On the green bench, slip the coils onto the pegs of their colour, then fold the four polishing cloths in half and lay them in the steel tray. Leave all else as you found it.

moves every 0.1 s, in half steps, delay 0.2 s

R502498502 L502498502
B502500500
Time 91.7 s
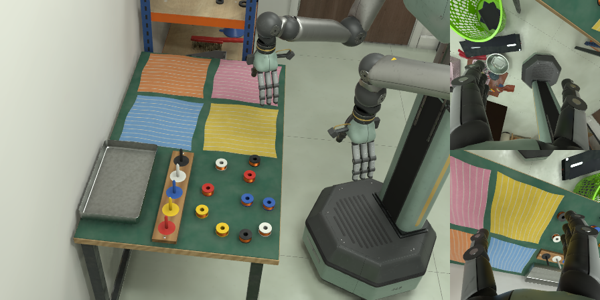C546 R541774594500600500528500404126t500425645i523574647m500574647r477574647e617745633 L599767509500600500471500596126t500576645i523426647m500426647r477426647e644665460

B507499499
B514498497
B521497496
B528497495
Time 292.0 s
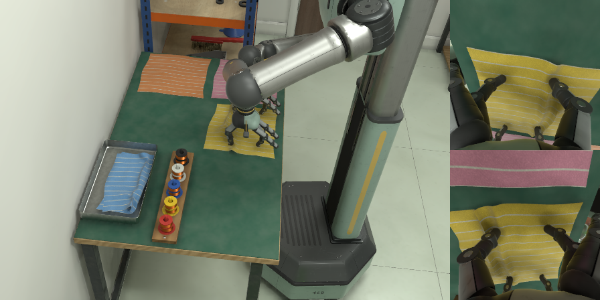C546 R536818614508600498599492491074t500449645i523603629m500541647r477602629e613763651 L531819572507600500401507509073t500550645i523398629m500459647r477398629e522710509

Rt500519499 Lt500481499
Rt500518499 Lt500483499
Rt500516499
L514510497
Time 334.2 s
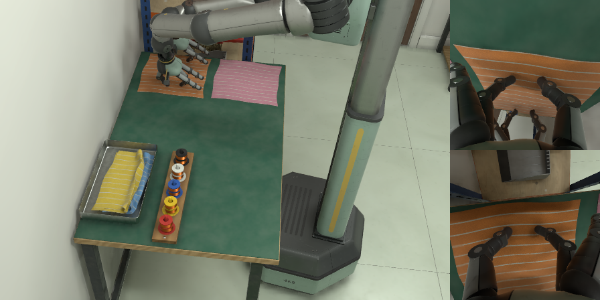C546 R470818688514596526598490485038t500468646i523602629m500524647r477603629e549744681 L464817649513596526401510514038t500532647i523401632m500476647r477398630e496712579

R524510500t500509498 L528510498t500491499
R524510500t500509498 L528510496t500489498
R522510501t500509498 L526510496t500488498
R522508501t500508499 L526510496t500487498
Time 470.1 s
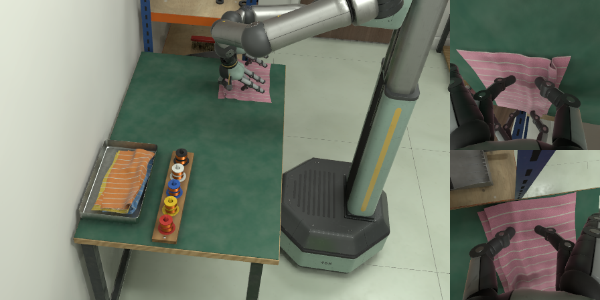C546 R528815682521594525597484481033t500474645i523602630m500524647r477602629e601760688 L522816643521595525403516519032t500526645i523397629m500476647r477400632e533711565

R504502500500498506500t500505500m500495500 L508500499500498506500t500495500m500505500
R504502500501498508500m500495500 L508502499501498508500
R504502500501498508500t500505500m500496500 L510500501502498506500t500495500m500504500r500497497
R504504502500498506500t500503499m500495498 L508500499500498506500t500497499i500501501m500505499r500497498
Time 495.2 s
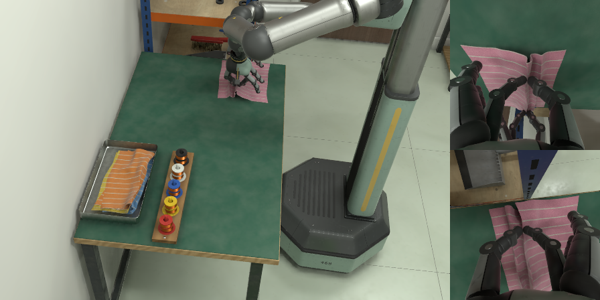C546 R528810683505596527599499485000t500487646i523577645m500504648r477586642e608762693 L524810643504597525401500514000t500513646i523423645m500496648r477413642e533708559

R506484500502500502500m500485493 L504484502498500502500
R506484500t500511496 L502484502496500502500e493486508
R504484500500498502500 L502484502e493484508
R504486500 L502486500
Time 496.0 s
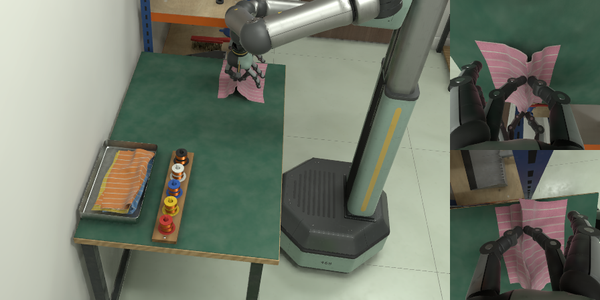C546 R529804682503596527599501486000t500487646i523577645m500504648r477586642e610763692 L524804643502597522401499514000t500513646i523423645m500496648r477413642e531704560

hold
hold
Rm500485493
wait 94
R502494500500500504500 L498490498500500504500
R500486498501500508500 L494480496498502506500
R498482496499500508500 L492474497499502508500
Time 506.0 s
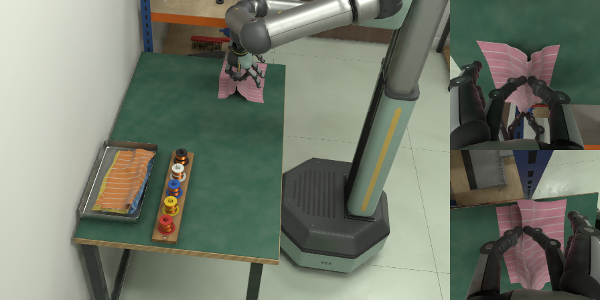C546 R528804682502596528599501486000t500487646i523577645m500504648r477586642e610763692 L524804643502598522401499514000t500513646i523423645m500496648r477413642e531704560

R498482494499500508500 L490472497499502508500
R498480494501500510500 L488472495497502508500
R498480494501500510500 L486472493497502508500
R496478494499500510500 L484470493497502510500
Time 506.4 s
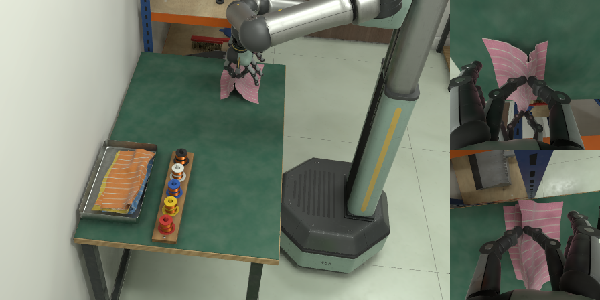C546 R528801681496596527599508486000t500487646i523577645m500504648r477586642e611763693 L521799642497598521401493516000t500513646i523423645m500496648r477413642e530700559

R494478494499500510500 L480470493497502510500
R492476493501502512500 L476470494499502508500
R490476493501502512500 L471474492499504508500
R485474491501500512500 L465474490499508508500
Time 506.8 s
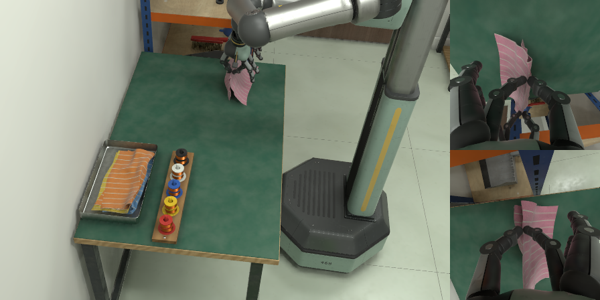C546 R526797680489596527598515486000t500487646i523577645m500504648r477586642e612763694 L517793641490598519402487517000t500513646i523423645m500496648r477413642e530697558

R481472487501500512500 L459476489498512506500
R475472486501506510500t500511495m500484492 L455478487498512504500
R471474484501512508500t500513495m500482491 L451478487498510504500
R467476482502512506500t500514493m500480489 L451480487498508504500m500516492
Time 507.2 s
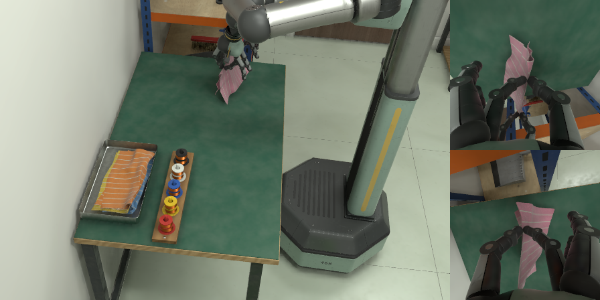C546 R522790677480594528596525485000t500487646i523577645m500504648r477586642e608762696 L508787638486597519405482524000t500513646i523423645m500496648r477413642e529692556

R465476480502512504500t500516493m500478488 L451480489500508504500m500515493
R463476480502512504500t500517492m500476486 L451480489500510504500
R463476480502510504500t500516493m500478488 L453480487498510504500
R461476478502510504500t500511495m500484492 L451478489498510506500
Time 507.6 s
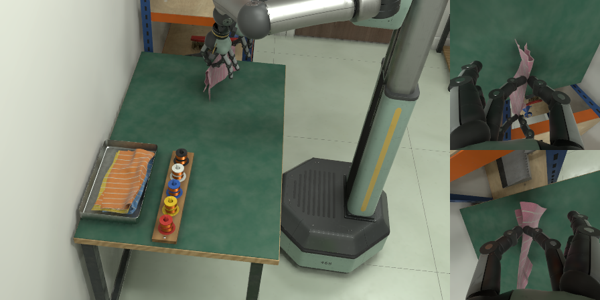C546 R513785673479593531593529476000t500487646i523577645m500504648r477586642e598759694 L497783636485597519407480531000t500513646i523423645m500496648r477413642e529688556

R461476478500510504500t500511496m500486493 L451478491500510506500e496480506
R463476480500510504500 L453480491500508504500
R463476480502510504500 L453480489500508504500
R463478480502510504500 L453480489498510504500
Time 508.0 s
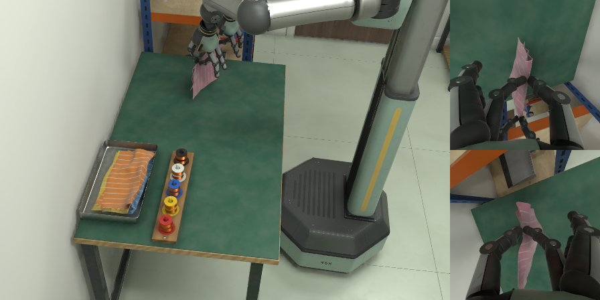C546 R504780668480592534590531469000t500487646i523577645m500504648r477586642e587754691 L486779633483597520411477538000t500513646i523423645m500496648r477413642e528684556

R463478480502510504500m500485493 L451478489498510506500
R463476480500510506500 L453480491500510506500
R467478484500508506500 L457482493500508504500
R475484488502506504500 L468484494500506502500
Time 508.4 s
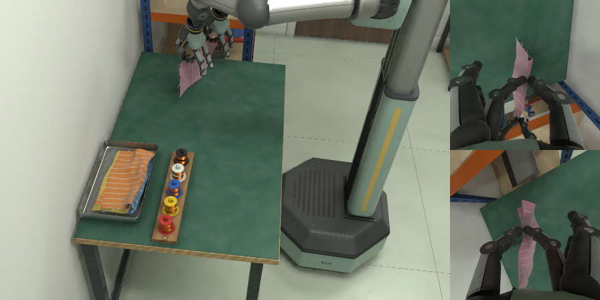C546 R495776664480591537586534463000t500487646i523577645m500504648r477586642e577747688 L474774631482596521414474545000t500513646i523423645m500496648r477413642e528681558

R485488491500504502500 L480488495500504502500
R494492496 L492494499
L500496502
hold
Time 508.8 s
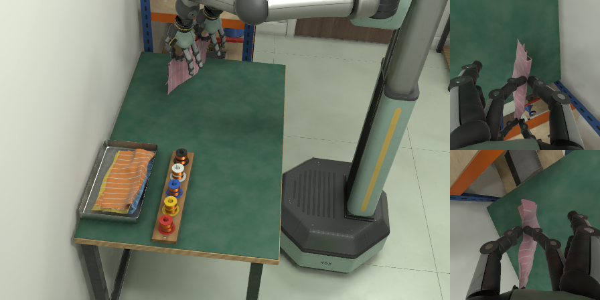C546 R490773661480590539584536459000t500487646i523577645m500504648r477586642e573744686 L467772629481596522417473548000t500513646i523423645m500496648r477413642e527680560

hold
hold
hold
hold
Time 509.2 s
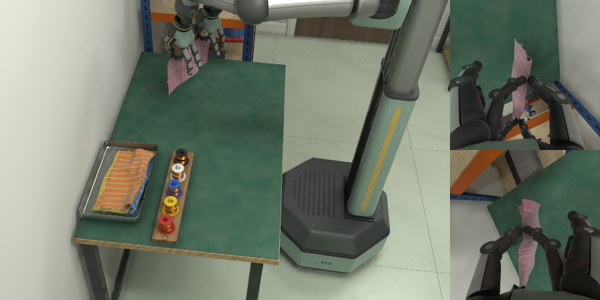C546 R490773661480590539584536459000t500487646i523577645m500504648r477586642e573744686 L467772629481596522417472548000t500513646i523423645m500496648r477413642e527680560

L504498502
hold
hold
hold
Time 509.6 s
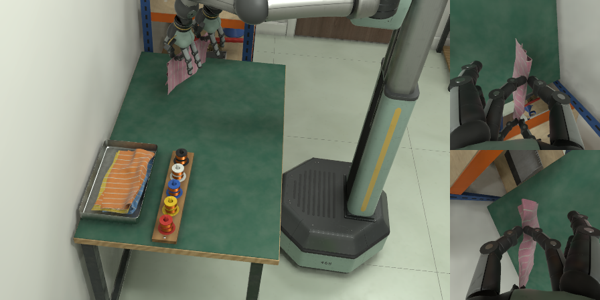C546 R490773661480590539584536459000t500487646i523577645m500504648r477586642e573744686 L468772629481596522417472548000t500513646i523423645m500496648r477413642e527680560

hold
hold
B501501501
B506505507
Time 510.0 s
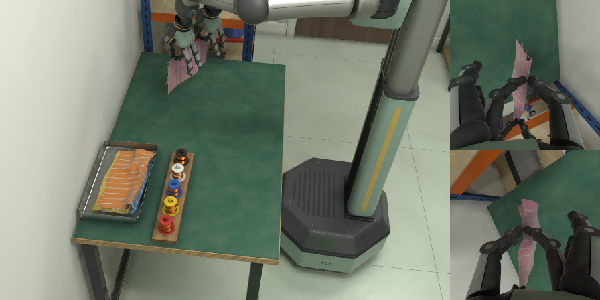C546 R490773661480590539584536459000t500487646i523577645m500504648r477586642e573744686 L468772629481596522417472548000t500513646i523423645m500496648r477413642e527680560

B514511517
B523518528
B530525537
R495502492502502500500 B537531544
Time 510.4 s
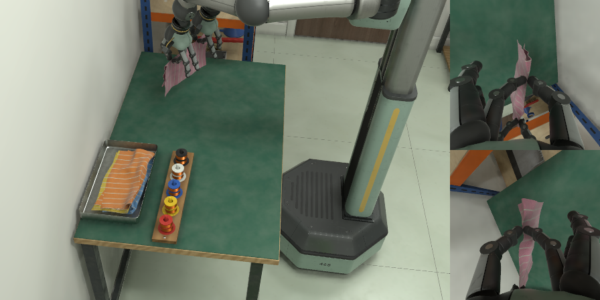C546 R483772651477590537586537463000t500487646i523577645m500504648r477586642e564744679 L462771619480596520415472544000t500513646i523423645m500496648r477413642e525680551

B542536551
B544538555
B545540557
B545539557
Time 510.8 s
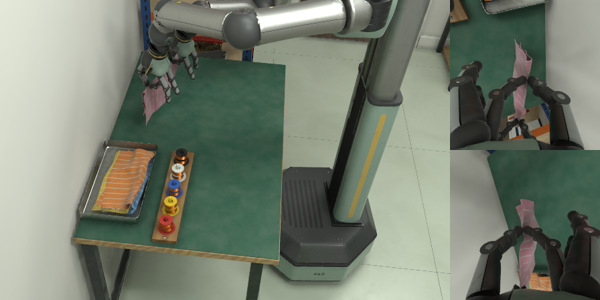C546 R461773613472590534590537476000t500487646i523577645m500504648r477586642e538743654 L446772578477596517409473531000t500513646i523423645m500496648r477413642e519680521

B544538555
B541536552
B536531545
B530525537
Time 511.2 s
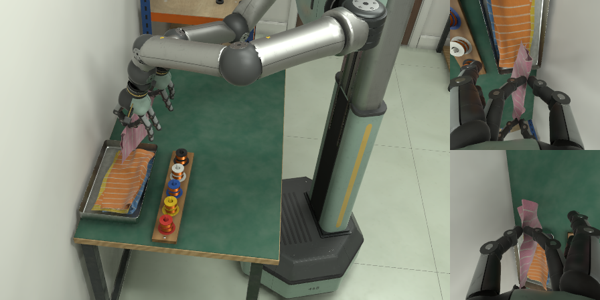C546 R446773569467590529593537492000t500487646i523577645m500504648r477586642e515744623 L437772531474596514405473515000t500513646i523423645m500496648r477413642e518680488

B523519529
R505496510 B515512518
B506505508
L503496508498500500500
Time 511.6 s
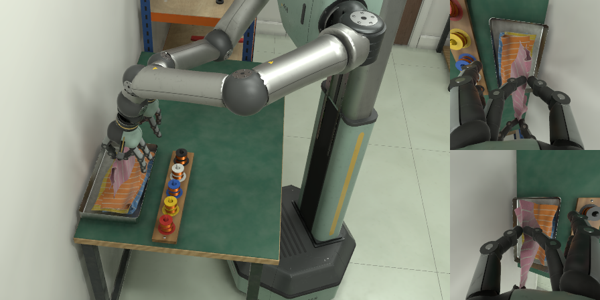C546 R441773544465590526593537500000t500487646i523577645m500504648r477586642e505744604 L435772505473596512404472506000t500513646i523423645m500496648r477413642e520680470

hold
hold
hold
hold
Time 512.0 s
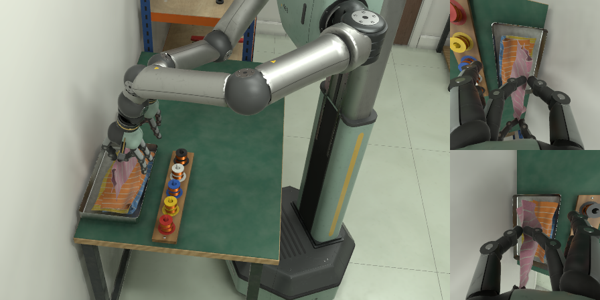C546 R442772545464590526593537500000t500487646i523577645m500504648r477586642e505744604 L436771506473596511404472506000t500513646i523423645m500496648r477413642e520680470

hold
hold
hold
hold
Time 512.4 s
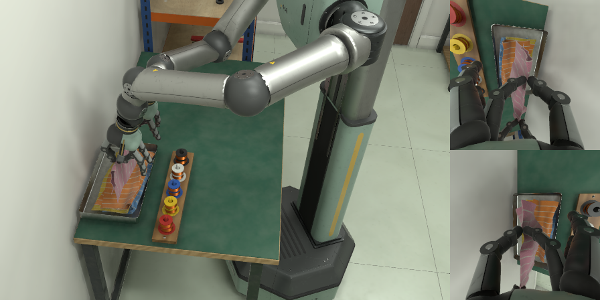C546 R441773543464590526593537501000t500487646i523577645m500504648r477586642e504744603 L435772505473596511404473506000t500513646i523423645m500496648r477413642e520680470

hold
hold
hold
hold
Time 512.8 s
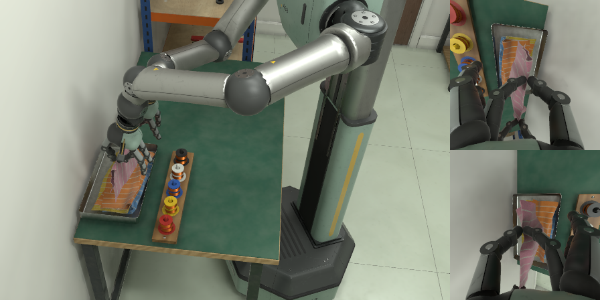C546 R441773544464590526593537500000t500487646i523577645m500504648r477586642e504744604 L435772505473596511404473506000t500513646i523423645m500496648r477413642e520680470

hold
hold
hold
hold
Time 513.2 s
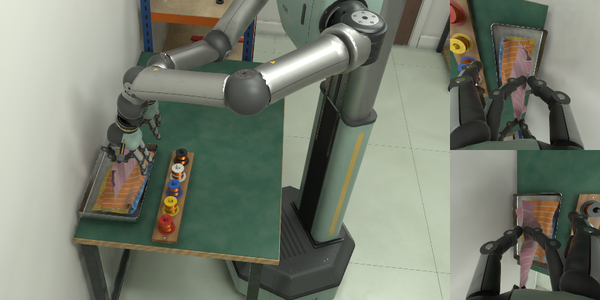C546 R441773544464590526593537500000t500487646i523577645m500504648r477586642e504744604 L435772506473596511404473506000t500513646i523423645m500496648r477413642e520680470

hold
hold
hold
hold
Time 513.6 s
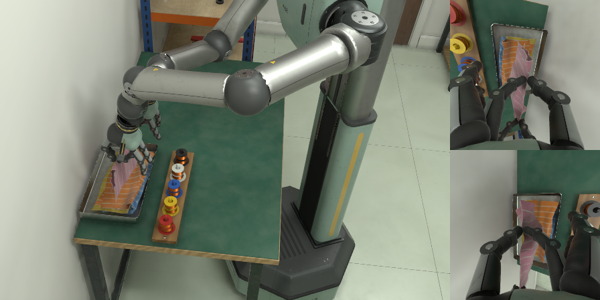C546 R441773544464590526593537500000t500487646i523577645m500504648r477586642e504744604 L435772505473596511404473506000t500513646i523423645m500496648r477413642e520680470

hold
hold
hold
hold
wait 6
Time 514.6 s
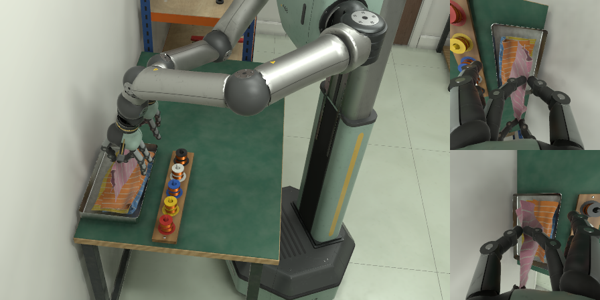C546 R441773544464590526593537500000t500487646i523577645m500504648r477586642e504744604 L435772505473596511404473506000t500513646i523423645m500496648r477413642e520680470

hold
hold
hold
hold
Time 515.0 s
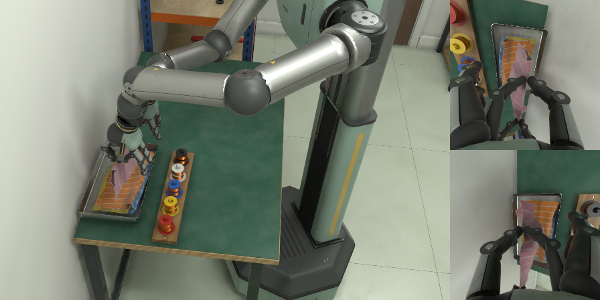C546 R441773544464590526593537500000t500487646i523577645m500504648r477586642e504744604 L435772505473596511404473506000t500513646i523423645m500496648r477413642e520680470

Lt500489496
hold
hold
hold
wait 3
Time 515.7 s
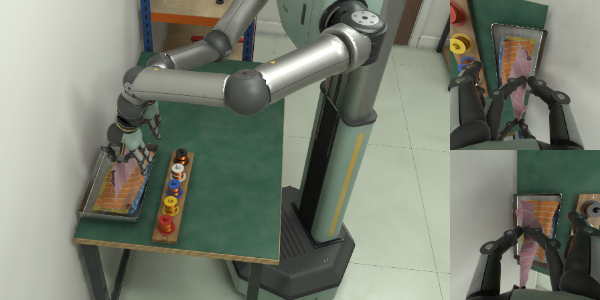C546 R441773544464590526593537500000t500487646i523577645m500504648r477586642e504744604 L435772505473596511404473506000t500513646i523423645m500495648r477413642e520680470

hold
hold
hold
hold
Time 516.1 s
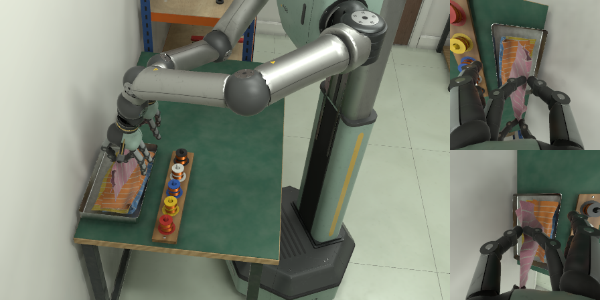C546 R441773544464590526593537500000t500487646i523577645m500504648r477586642e504744604 L435772505473596511404473506000t500513646i523423645m500495648r477413642e520680470

hold
hold
hold
hold
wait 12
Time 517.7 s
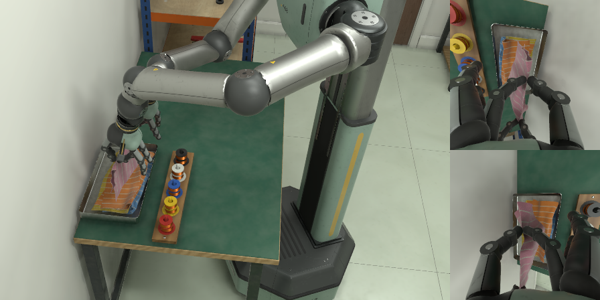C546 R441773544464590526593537501000t500487646i523577645m500504648r477586642e504744604 L435772505473596511404473506000t500513646i523423645m500495648r477413642e520680470

hold
hold
hold
hold
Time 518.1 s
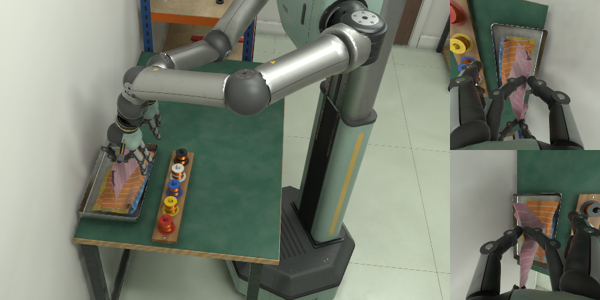C546 R441773544464590526593537500000t500487646i523577645m500504648r477586642e504744604 L435772505473596511404473506000t500513646i523423645m500495648r477413642e520680470

hold
hold
hold
hold
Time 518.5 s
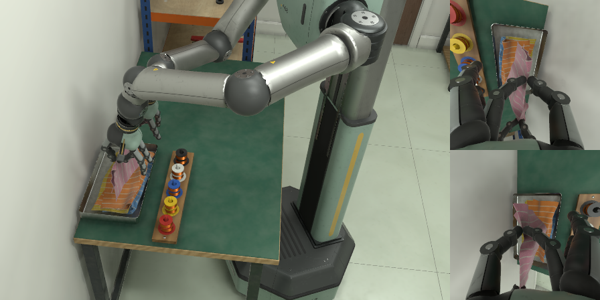C546 R441773544464590526593537501000t500487647i523577645m500504648r477586642e504744604 L435772505473596511404473506000t500513646i523423645m500495648r477413642e520680470

hold
hold
hold
hold
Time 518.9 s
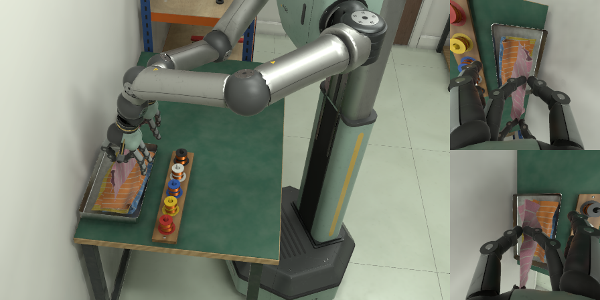C546 R441773544464590526593537501000t500487647i523577645m500504648r477586642e504744604 L435772505473596511404473506000t500513646i523423645m500495648r477413642e520680470

hold
hold
hold
hold
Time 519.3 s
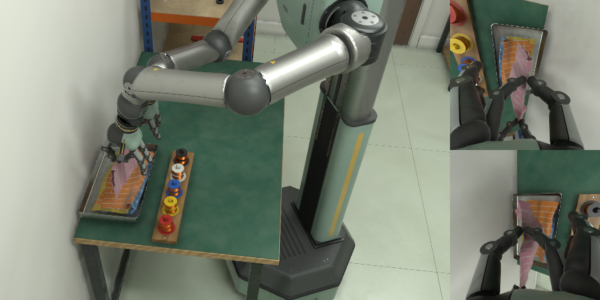C546 R441773544464590526593537501000t500487647i523577645m500504648r477586642e504744604 L435772505473596511404473506000t500513646i523423645m500495648r477413642e520680470

hold
hold
hold
hold
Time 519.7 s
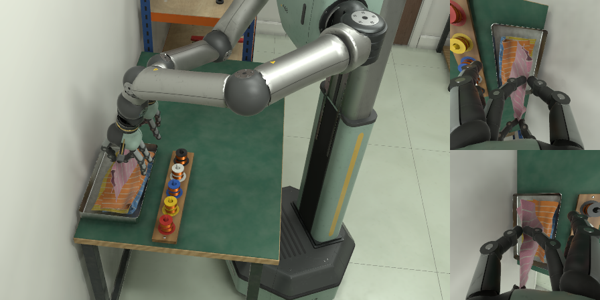C546 R441773544464590526593537501000t500487647i523577645m500504648r477586642e504744604 L435772505473596511404473506000t500513646i523423645m500495648r477413642e520680470

hold
hold
hold
hold
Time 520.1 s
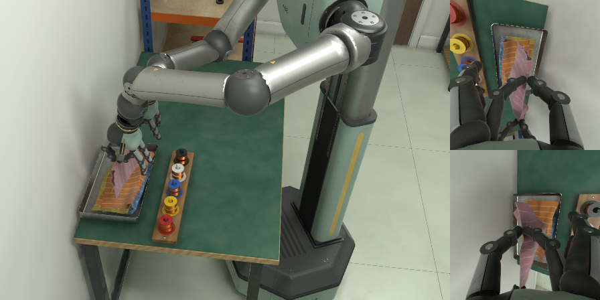C546 R441773544464590526593537501000t500487647i523577645m500503648r477586642e504744604 L435772505473596511404473506000t500513646i523423645m500495648r477413642e520680470

hold
hold
hold
hold
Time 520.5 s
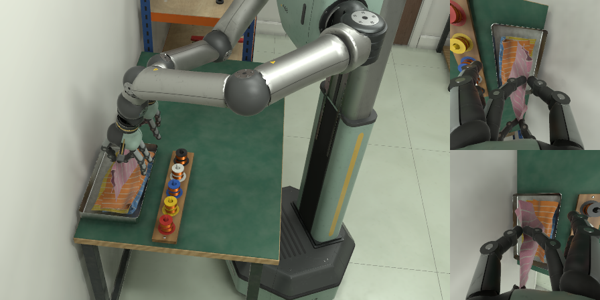C546 R441773544464590526593537501000t500487647i523577645m500504648r477586642e504744604 L435772505473596511404473506000t500513646i523423645m500495648r477413642e520680470

hold
hold
hold
hold
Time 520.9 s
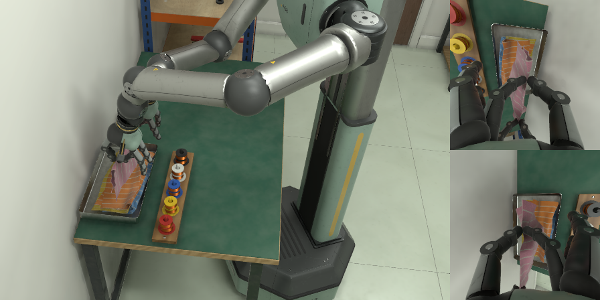C546 R441773544464590526593537501000t500487647i523577645m500503648r477586642e504744604 L435772505473596511404473506000t500513646i523423645m500495648r477413642e520680470

hold
hold
hold
hold
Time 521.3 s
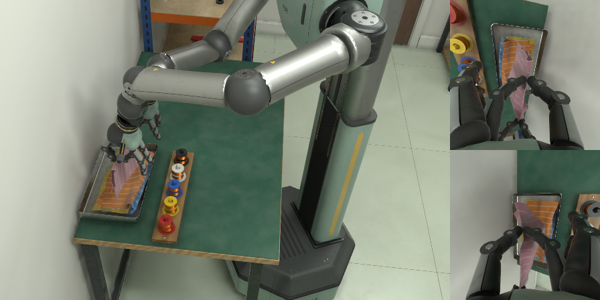C546 R441773544464590526593537501000t500487647i523577645m500503648r477586642e504744604 L435772505473596511404473506000t500513646i523423645m500495648r477413642e520680470

hold
hold
Lm500515493
hold
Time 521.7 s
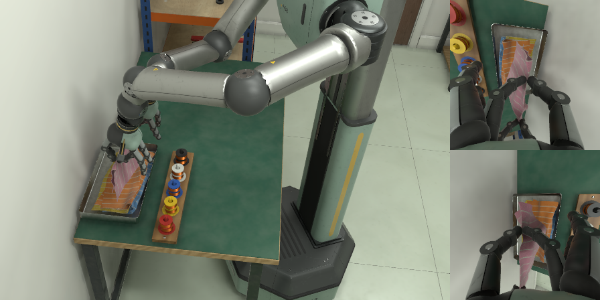C546 R441773544464590526593537501000t500486647i523577645m500502647r477586642e504744604 L435772505473596511404473506000t500513646i523423645m500495648r477413642e520680470

hold
hold
hold
hold
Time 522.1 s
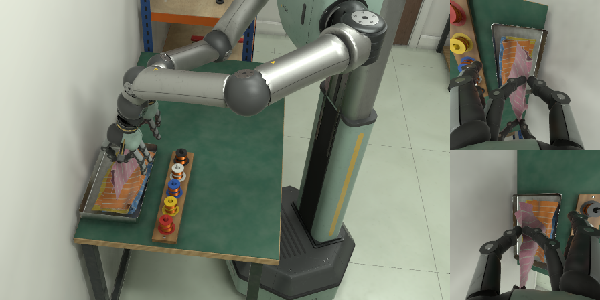C546 R441773544464590526593537501000t500486647i523577645m500502647r477586642e504744604 L435772505473596511404473506000t500513646i523423645m500495648r477413642e520680470

hold
hold
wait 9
R494498504 L494498504500500504500
R484498505500500502500 L484500505500500506500
